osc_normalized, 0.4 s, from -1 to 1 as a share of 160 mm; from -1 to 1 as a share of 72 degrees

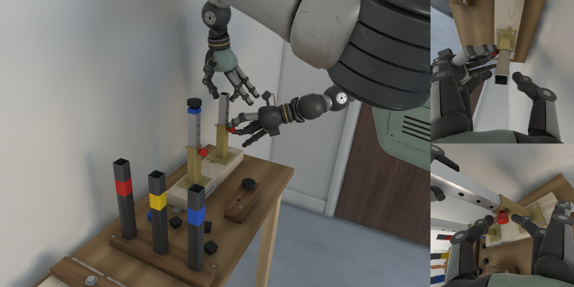R 600 -30 150, 66 65 -38, 25 -66 -71, 31, tips 0 -25 144, 23 94 137, 0 24 146, -23 94 137. L 633 -11 250, 2 -18 -98, 92 39 -5, 36, tips 0 28 144, 23 -94 136, 0 -26 146, -23 -94 136. Base. Camera -89 600 587, 69 -56 -47, -62 -79 3

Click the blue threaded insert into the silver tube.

[-0.060, -0.023, 0.000, 0.000, 0.000, 0.000, 0.48, 0.000, 0.006, 0.002, 0.000, 0.015, -0.012, 0.000, 0.000, 0.000, 0.000, 0.015, -0.012, 0.000, 0.000, 0.000, 0.000, 0.000, 0.000, 0.40, 0.000, -0.010, 0.001, 0.000, -0.027, -0.023, 0.000, 0.000, 0.000, 0.000, -0.027, -0.023, 0.000, 0.000, 0.000]
